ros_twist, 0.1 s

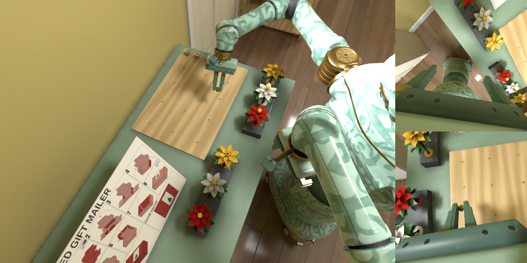R 466 -397 879, 25 43 -87, 86 -51 0, 13. L 411 28 1071, 0 0 -100, 0 -100 0, 110. Base. Camera 658 184 1696, -7 -45 -89, -97 24 -4

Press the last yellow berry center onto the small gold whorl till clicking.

right_twist: {linear: {x: 0.064, y: 0.225, z: 0.049}, angular: {x: 0.00, y: 0.00, z: 0.00}}
right_gripper: {position: 0.007}
left_twist: {linear: {x: 0.000, y: 0.000, z: 0.000}, angular: {x: 0.00, y: 0.00, z: 0.00}}
left_gripper: {position: 0.110}
cmd_vel: {linear: {x: 0.000, y: 0.000}, angular: {z: 0.00}}
